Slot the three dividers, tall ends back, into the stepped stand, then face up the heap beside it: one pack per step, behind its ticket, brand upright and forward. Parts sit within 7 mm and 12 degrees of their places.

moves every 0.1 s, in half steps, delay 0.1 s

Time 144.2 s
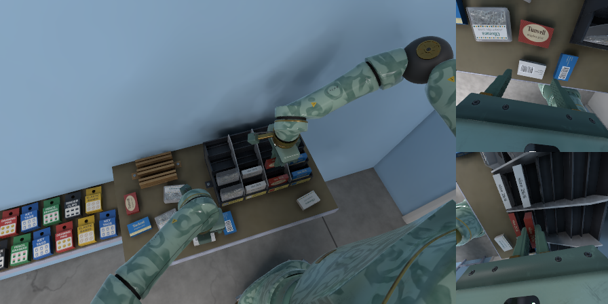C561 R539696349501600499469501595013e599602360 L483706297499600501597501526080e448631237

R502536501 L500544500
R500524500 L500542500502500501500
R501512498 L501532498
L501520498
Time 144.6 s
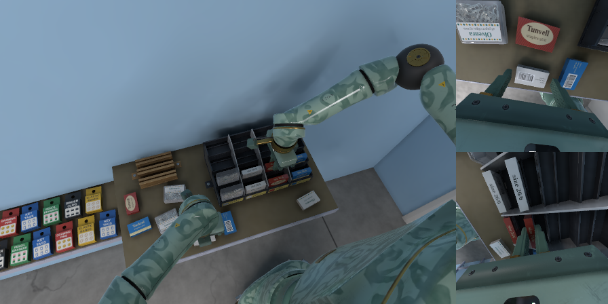C561 R539701349501600500469500595013e598606360 L483714297499600501597501526080e450636237

L500508500
hold
hold
R501502498500500500510 L501498498500500500481
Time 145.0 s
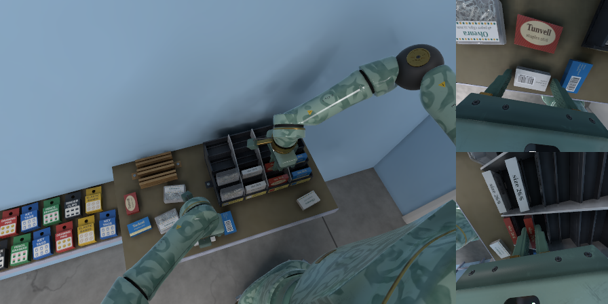C561 R539701349501600500469500595013e598606360 L483715297499600502597501526080e450636237

hold
hold
L500500500
R502496501 L500498500
R502488501 L500490500
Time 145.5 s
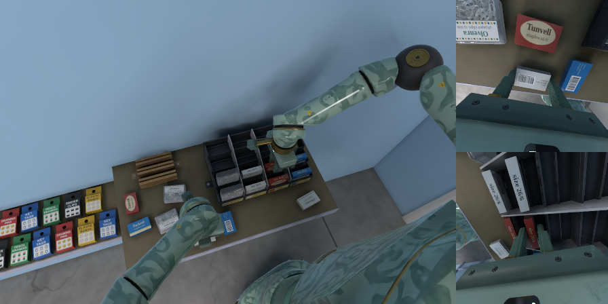C561 R539702349501600500469500595023e598606360 L483715297499600502597501526063e450636237

R501476498 L502476501500498500500
R499464497500502500500 L504460505501490494500
R496456495501506503509 L508446510504476486500
R485460486499520509500 L516438519502454473500
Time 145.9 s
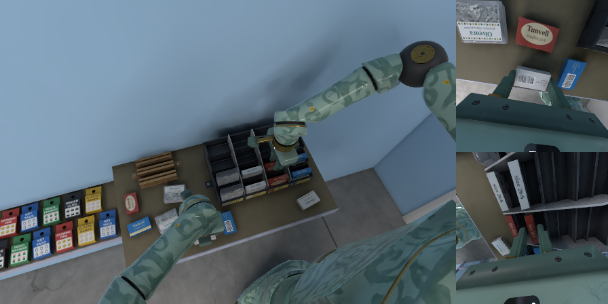C561 R539696349500600500471500596026e600602361 L483709298502600502595497531063e449633236

R472468473498538518500 L525436532502432459500
R456470456494562529500 L530434540497418448500
R440466444487580539500 L530430542489414442500
R431462436480590544500 L530426542481414439500
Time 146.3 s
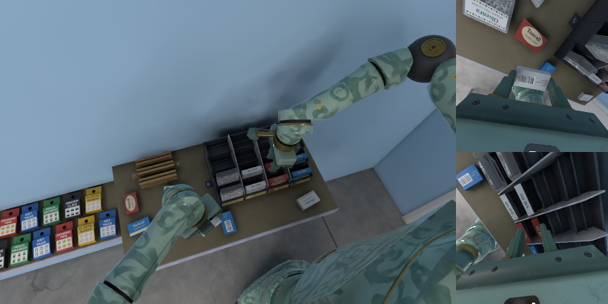C561 R532689342484599500504501600032e603602362 L489696305529595510563473573063e447628233

R429458432472592546500 L530426542475418438500
R430456431460590548500e503550502 L527432540471428440500
R430456431453586549500e503570499 L521442534472442447500
R434458436448576546500e497584493 L515460521480464464500
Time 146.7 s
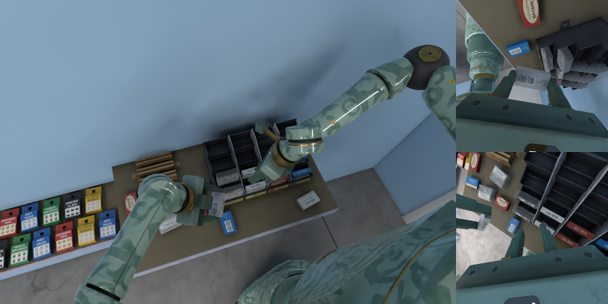C561 R517680328453588499559532574032e603613362 L495681313559578520499475597063e447627233

R440460441449566541500 L510478511489482479500
R453470454457548532500 L505492503495494492500
R466478467467532522500
R483488482483518513500 L501500498500500500500
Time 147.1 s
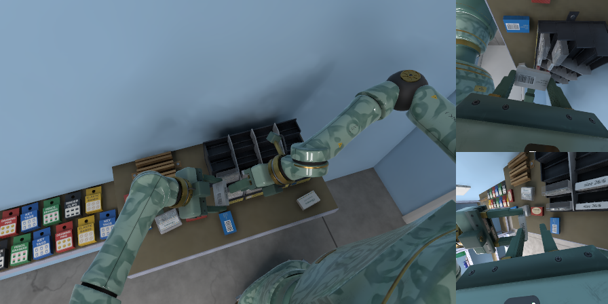C561 R505673316431573498569567528032e602628359 L496677316566571523484484597063e447627233

hold
R499498497499502502500
R501500498
hold
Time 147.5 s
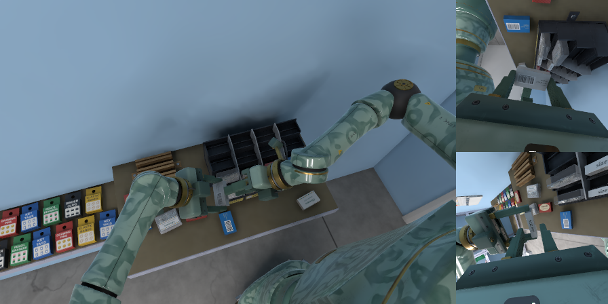C561 R503672315428570498568570521032e601630359 L496677316567571523484484597063e447627233

hold
R490510501503498499500
R477520502507496497500
R473524502
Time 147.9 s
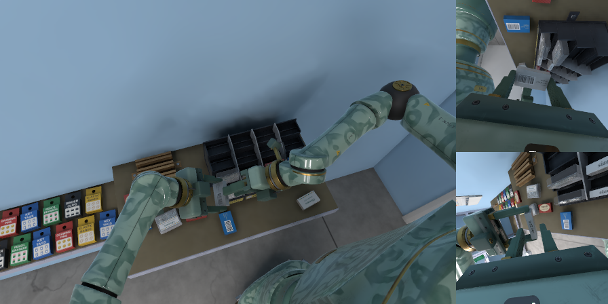C561 R501674315429570498568569523032e599631358 L496677316566571523484484597063e447627233

R477522500
R487514499
R496504500500500500479
hold
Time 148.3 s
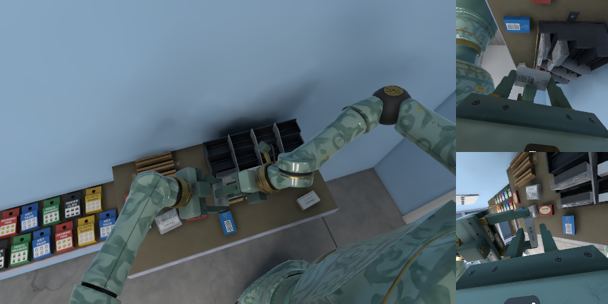C561 R498677315429571499568569524030e597632356 L496677316566571523484484597063e447627233

hold
L500498500500500500497
L500498500500500500517
R501500498500500500497
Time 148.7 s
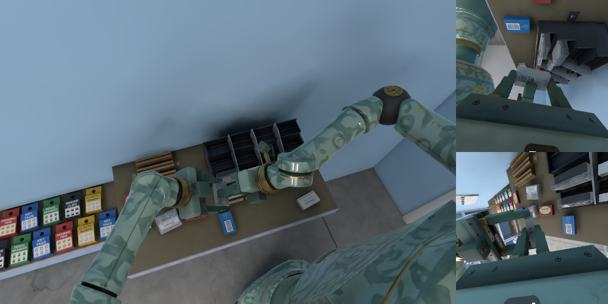C561 R498677315429571499569569524013e597632356 L496677316566571523484484597080e447627233

hold
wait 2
L495492497
R502498501500502500500 L487486494502502501500
R504498505497506498500 L474486496505508508500
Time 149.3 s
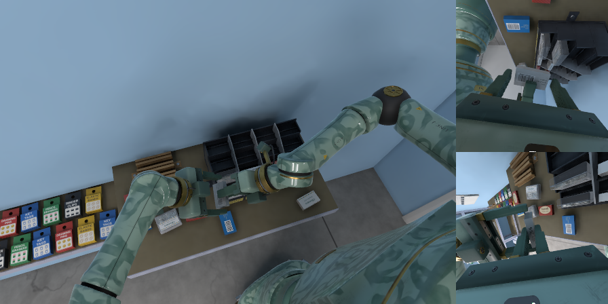C561 R498677315429571499569569524013e596632356 L495676315567571523484484597080e447626233

R508500514489512491500 L463492498509516515500
R517506537475532480500e504486505 L453514511519534530500
R528508557461554469500e505482508 L447540521529552544500
R538510575451572458500 L439558530532570555500e511506551
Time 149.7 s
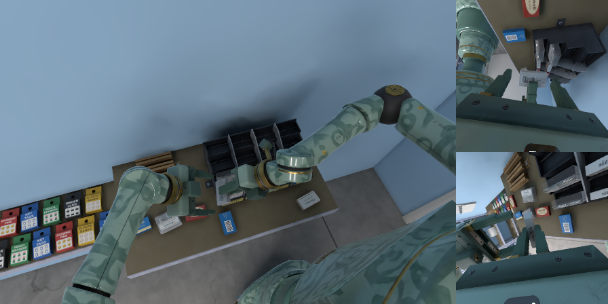C561 R500678321437578501578563503013e597630357 L487677316558579519506473596080e447625236

R544512584450584452500 L433568532529582560500e515510559
R547510588454592448500 L431568535524590560500e521514565
R546512585464594447500 L432566533516592557500
R544518581473590448500 L431562532509592553500
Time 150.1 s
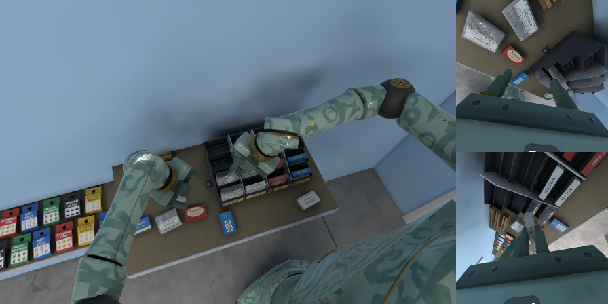C561 R509680339469595501574524437013e595626357 L473691323531595508569472566080e451628249

R540524572482580453500 L437558529504586547500
R529524551491558466500 L453544523498568537500
R519518530498534480500 L469528516497546524500
R509510512501516491500 L483514508497526512500
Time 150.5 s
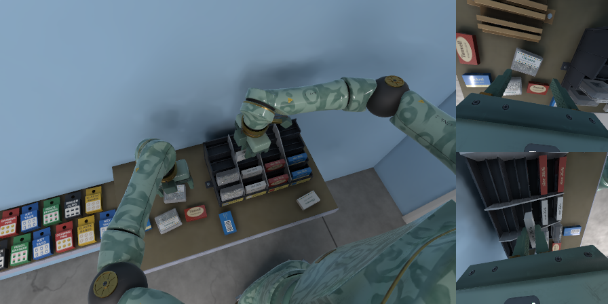C561 R516685352498600498536498407013e589624355 L461701329504600499598496517080e457632259

R502504504 L494506501499510506500
R500500500501500498500
hold
hold
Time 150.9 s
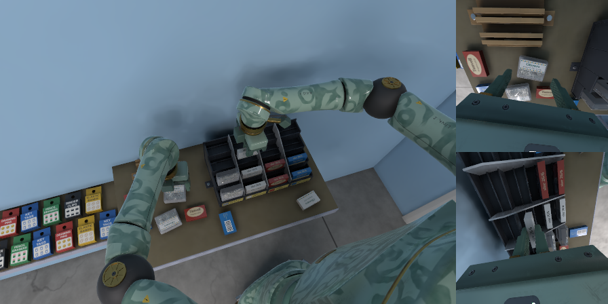C561 R517686353501600498532498405013e588624354 L459703329500600498600500510080e457632260

hold
R503508499502500501500 L502510501504498500500
R502518501502500504500 L501524503506498501500
R500532500502500504500 L500542500506498501500
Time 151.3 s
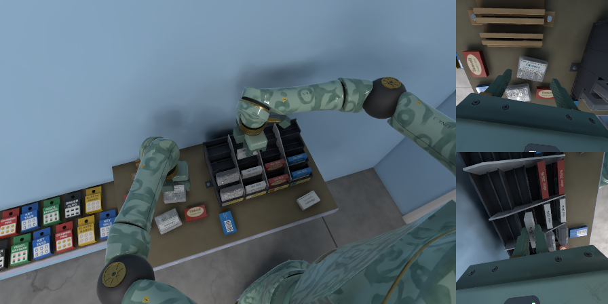C561 R517688353501600499532499405013e589625355 L459704329500600500599500511080e457634259

R500538500 L500552500
R501536498 L500548500
R501526498 L502534501
L501516498
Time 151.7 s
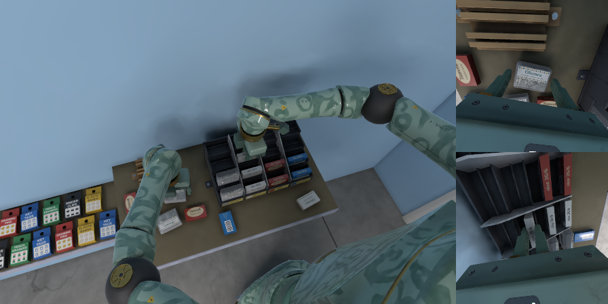C561 R517695353499600499532500405013e589629353 L459714330499600501599501511080e460639260

R500502500
hold
hold
R500502500502500501510 L500500500500500500484
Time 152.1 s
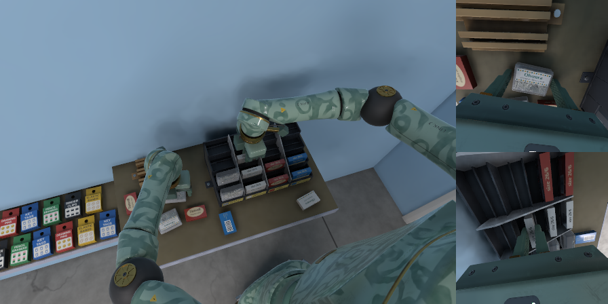C561 R517696353499600500532500405013e589629353 L459715329499600501599501511080e460639260

hold
hold
hold
R503496499 L501496498
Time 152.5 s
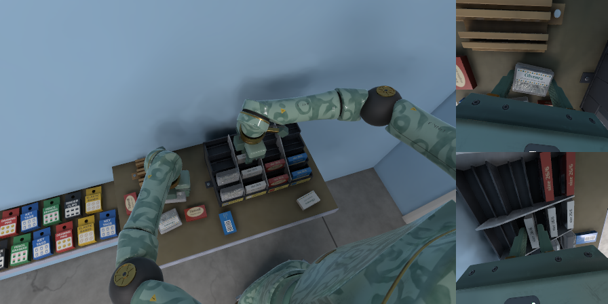C561 R517696353499600500532501405023e589630353 L459716329499600501599501511066e460639260

R501488498 L503488499500500500497
R501476498 L503476499
R499462497 L509460496503510495500
R499456494499494502517 L522446490506524487500
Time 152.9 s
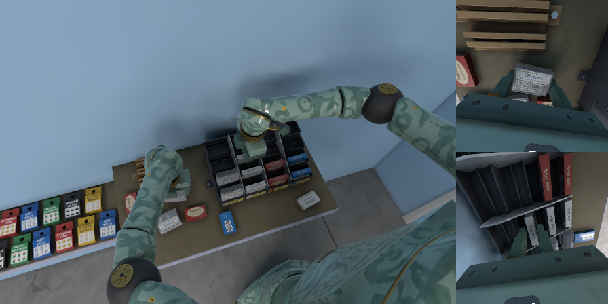C561 R517691353499600500532501405023e589627354 L460711329500600502600499509066e458637258

R494460480496476510500 L547438482512548477500
R489468465496458521500 L570434475521570466500
R482472449498434534500 L585432470531584461500
R476468433501416543500 L591428467541590460500
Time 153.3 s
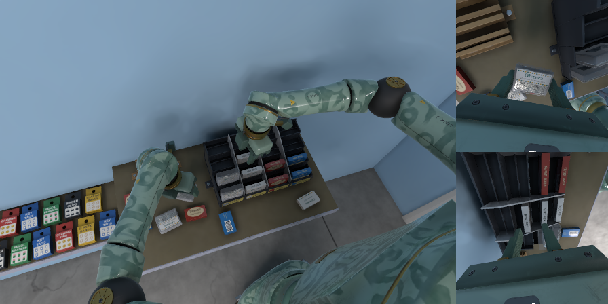C561 R514684346485599496558505419040e595626357 L473698325525596511590481462066e453635248

R474464425509408550500 L590426464551588463500
R473464422516408554500 L588426465557582465500
R473464422525412558500 L578434469557570469500
R475462423530416558500 L565444475551556475500
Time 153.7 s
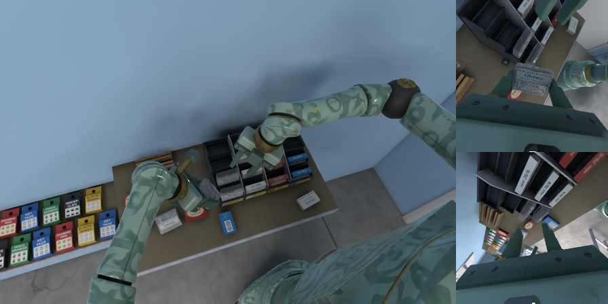C561 R508677330454588485587541474040e603631359 L491683318557580521548489413066e451639235

R478466432532430555500 L543462484534536483500
R483472445530444547500 L521480492518518490500
R489482465520466532500 L508492498508506495500
R493490481511482516500
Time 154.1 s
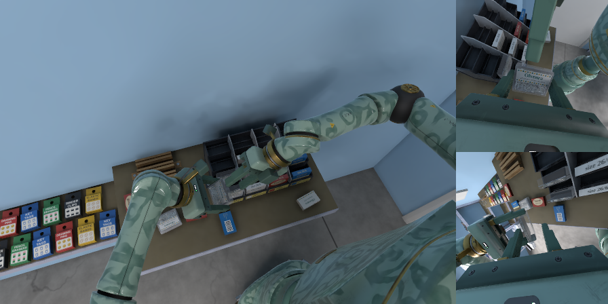C561 R505671318435572478570569519040e607635359 L497678316567571523531502405066e451641232

R498496492
hold
hold
hold
R490508501499500506500
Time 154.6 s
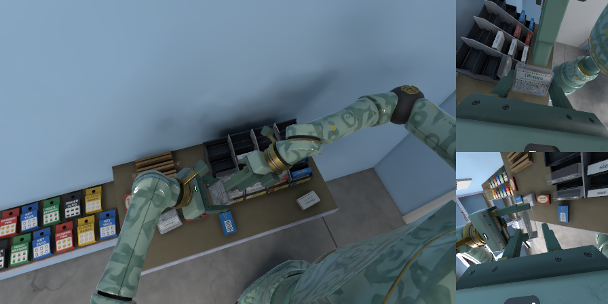C561 R504670317433571477568570522040e607635359 L497678316567571523531502405066e451641232

R479518499498500511500
R474524496499500509500
R478520493
R487512494 L501500498
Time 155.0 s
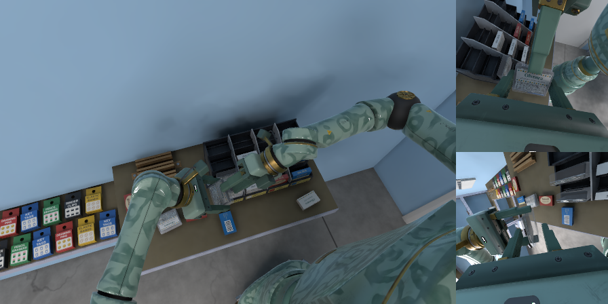C561 R500674317430567477564574522040e605640356 L497678316567571523531502405066e451641232

R497504498500500500479
hold
hold
hold
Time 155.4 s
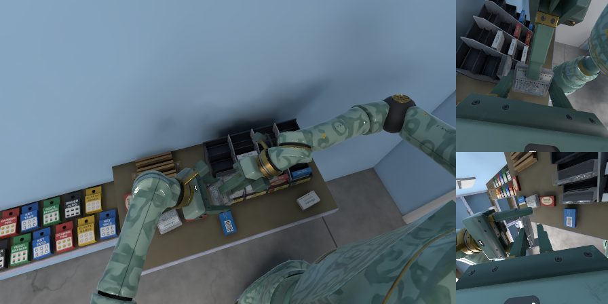C561 R499675316430567477563574522021e605640356 L497678316567571523531501405066e451641232

L500498500500500500517
R501500498500500500496
R501500498
hold
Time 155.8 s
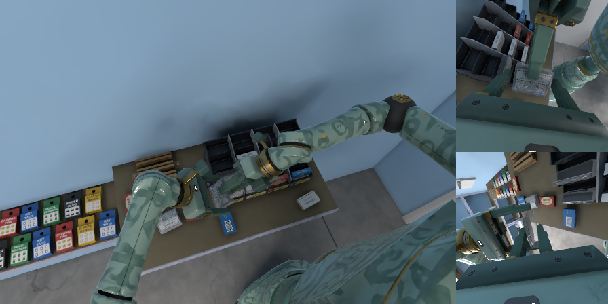C561 R499675316430567477564574522021e605640356 L497678316567571523531501405083e451641232

L499498497
L493492496
L487486494
R501500503504496498500 L481478493
R499502509512490496500 L479476492
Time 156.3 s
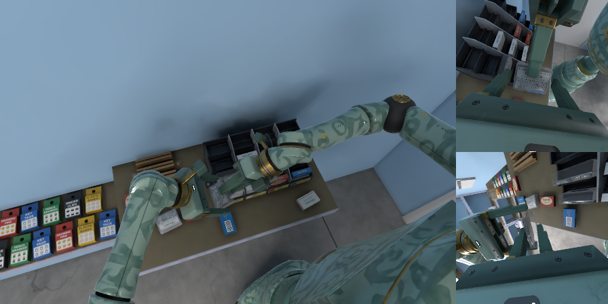C561 R499675316430567476564574522021e605640356 L495676315567571523531501405083e450639231

R498504522528476489500 L484484495
R498508537544458482500 L495494497
R499514551557440477500 L500504496492494502500
R499516563563426471500 L504516493482484506468
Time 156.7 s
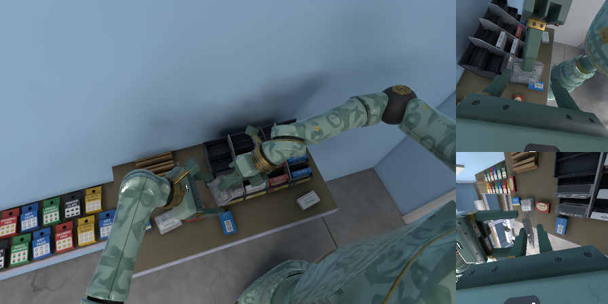C561 R499677322442579479561559553021e597627358 L492673314566571523532501405083e450638230

R499514566559414466500 L512532489464464513500
R499514566553410464500 L518548483448446519500
R499512566545406462500 L521558478442430525500
R500512564536408461500 L522562476442418530500
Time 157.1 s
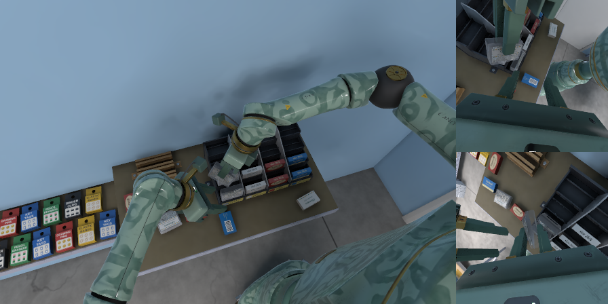C561 R498681337474596489521517596021e581611351 L495681311551584518560480422051e449635232

R501508552525422468500 L522564476445410532500
R501506540516442475500 L520562475452406536500
R501502524509464485500 L522558476461408537500
R501502510504482493500 L519552477471414536500
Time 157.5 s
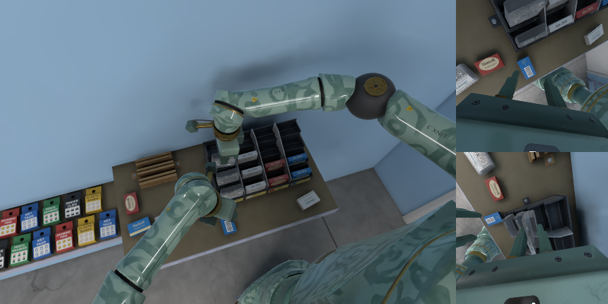C561 R498682348499600497473502596021e568610340 L499695306519598507597482484051e451634244

L513538482482434529500
L509524489490456520500
L506512494496476510500
hold
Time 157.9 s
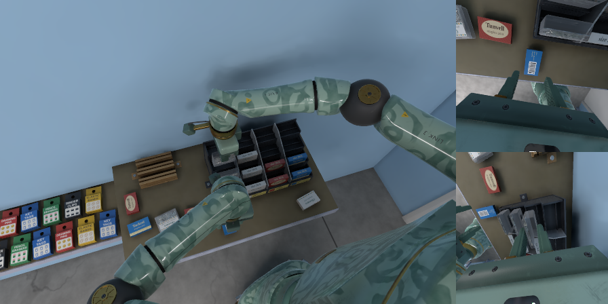C561 R498682348501600498468502595021e567610340 L502702303499600500596501527051e454635252

hold
hold
R499502502500502496500 L500512500
R498508503 L500526500501500498500
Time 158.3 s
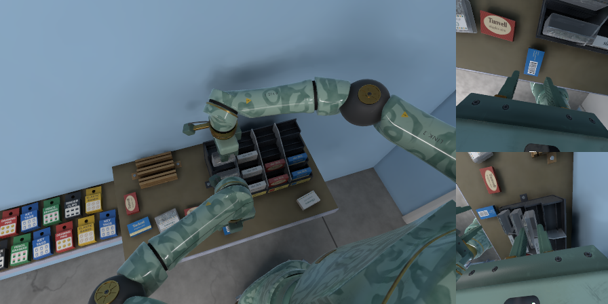C561 R498683348501600498468502595021e567610339 L502703303498600500596501529051e454635252

R497518501500502496500 L500542500
R498526499 L499552502503498499500
R500528500 L500548500
R500528500 L501534498
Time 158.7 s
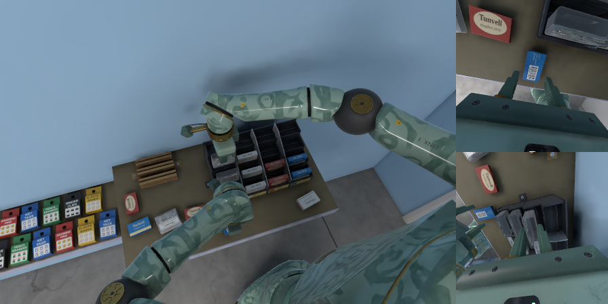C561 R497687349504600498470503595021e564614336 L501713303499600501595500530051e456641250

R501520498 L503516499500500500500
R500512500 L502504501
hold
hold
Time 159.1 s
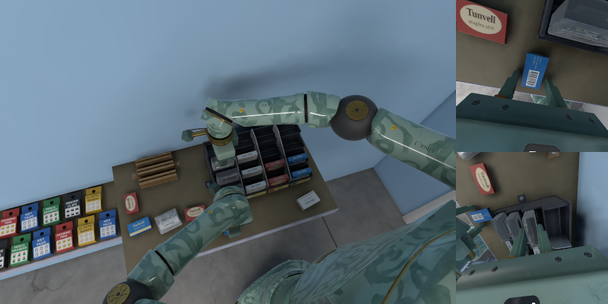C561 R497691349504600498469503595021e564616335 L502716303499600501595500530051e457642250

R501500498
hold
R501500498500500500510 L501500498500500500483
hold
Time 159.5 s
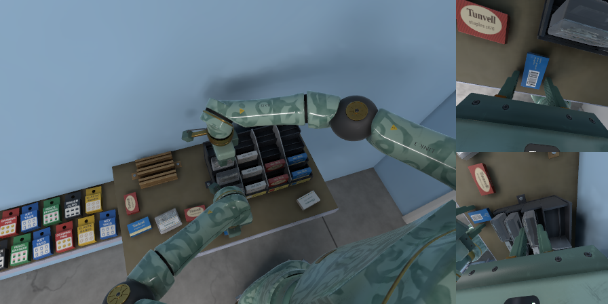C561 R497691349504600499470502595021e564616335 L502716303499600501595500530040e457642250

hold
L500500500500500500497
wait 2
R500498500 L500498500
R500488500 L500488500
R500476500 L501478498
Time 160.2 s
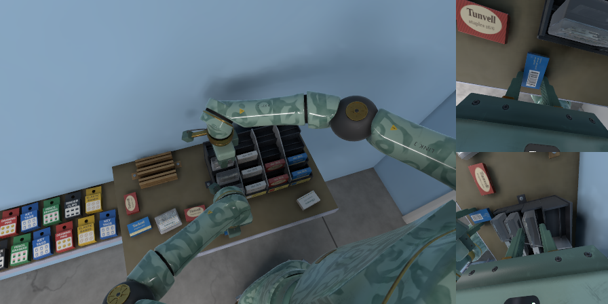C561 R497691349504600499469502595031e564616335 L502716303499600501595500530036e457642250

R501462498500502500500 L501468498
R503456495499506502500 L501464498
R504464486496522510500 L500472500
R505472473493542519500 L501482503500500496500
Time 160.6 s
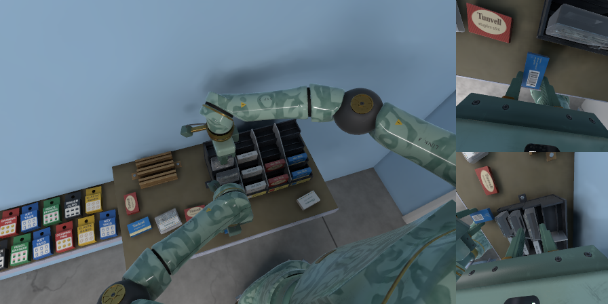C561 R497683348502600498473502596031e567610339 L502709303499600501595500530036e455638251

R509476459484566530500 L497468508505500480500
R511474448475584536500 L493442515512500458500
R514472440464592539500 L491412522520500437500
R513470437455594538500e599542557 L487390529524500423500
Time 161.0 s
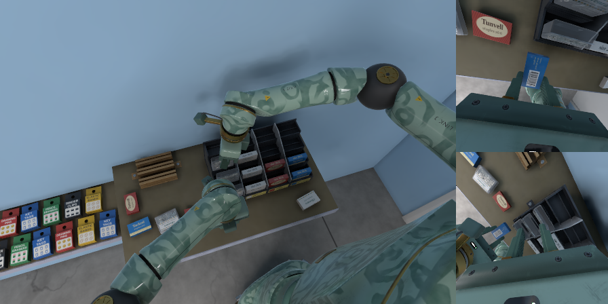C561 R499678339477597490522515596031e585610354 L501700306520598507593479529036e450635240

R513470437446592535500e590558542 L484386530526500424500
R514470440441586531500e582570527 L483400527522500434500
R514472447441574527500 L489438517514500459500
R510476457447558521500 L496474507506500483500
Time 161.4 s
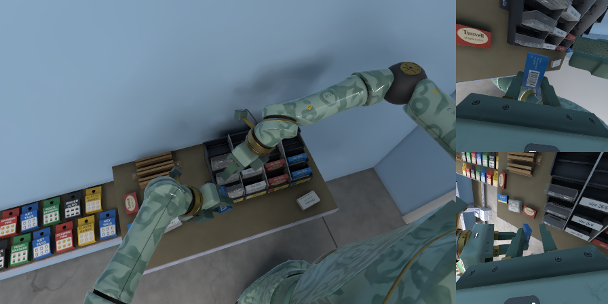C561 R502672326445581480564556553031e602623361 L497679311564574521571433522036e448633229

R508486472463536515500 L502494501
R504494486479518508500
hold
hold
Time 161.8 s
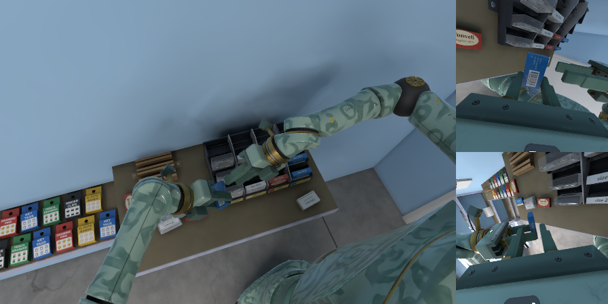C561 R504669320434571477568570522031e607630360 L497677312567571522568430521036e448633229

hold
R501500498
R501500498500502500500
hold
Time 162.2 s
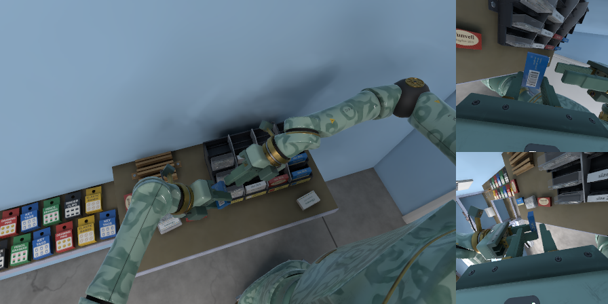C561 R504669320433571477568570521031e607630360 L497677312567571522568430521036e448633229

R500500500500500500500
hold
R501498498
R501500498
R494506499500502500500
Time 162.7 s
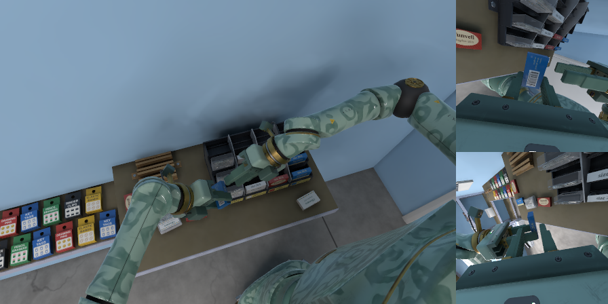C561 R504669320433571477568570521031e607630360 L497677312567571522568430521036e448633229

R488516497
R478526493501504498500
R473532490
R475528491
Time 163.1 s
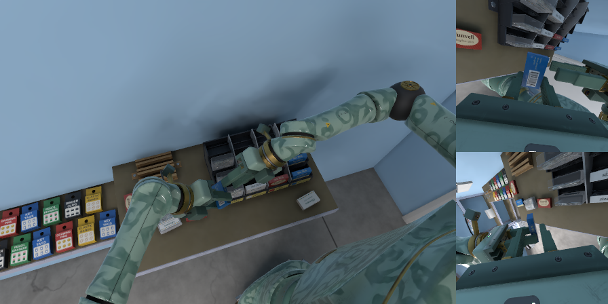C561 R500673319434572478569570520031e603633358 L497677312567571522568430521036e448633229

R483518494
R492508497
R498502499500500500480
hold
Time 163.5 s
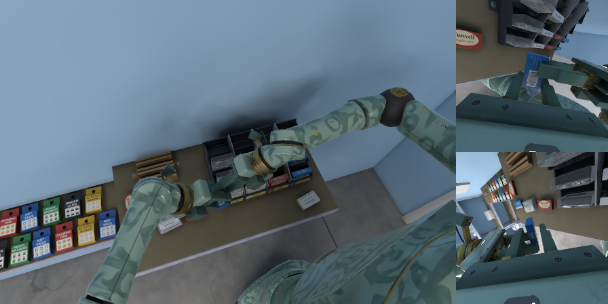C561 R497677318434572479569570520026e601635357 L497677312567571522568430521036e448633229

hold
R501498498500500500497
R501498498500500500497 L500498500500500500517
hold
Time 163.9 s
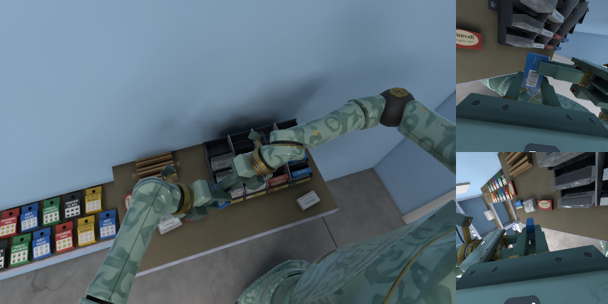C561 R497677318434572479569570520013e601635357 L497677312567571522568430521053e448633229

hold
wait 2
L493492496
R502500501 L484482492
R508500505497504498500 L473472490
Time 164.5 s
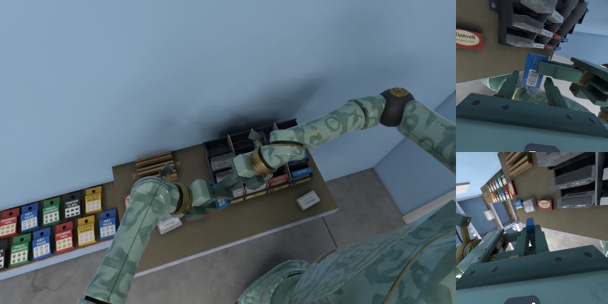C561 R497677318434572479569570520013e601635357 L496676311567571522568430521053e448632228

R519502514494512491500 L463470491502502501500
R547504538484528476500e527480517 L451486495507512511500
R577506562474544463500e543470522 L440510503516524524525
R605510584468564449500e560466525 L415536516525544539500
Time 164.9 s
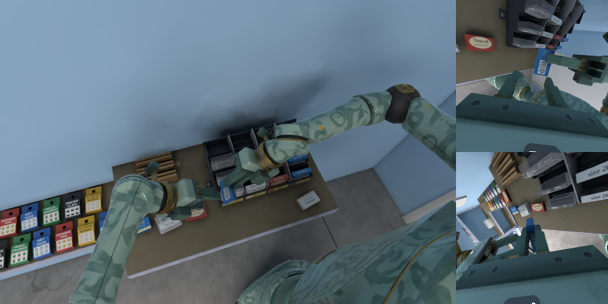C561 R506678326442579482581559498013e607632360 L485673310562575521575435510071e447629227

R623510598468578442500e563462523 L389556523531562552500
R632510603471586440500e563458520 L372570524531578559500
R633510604478590441500e557458514 L362574525528586562500
R632516603485594444500e550462510 L358574527521592560500
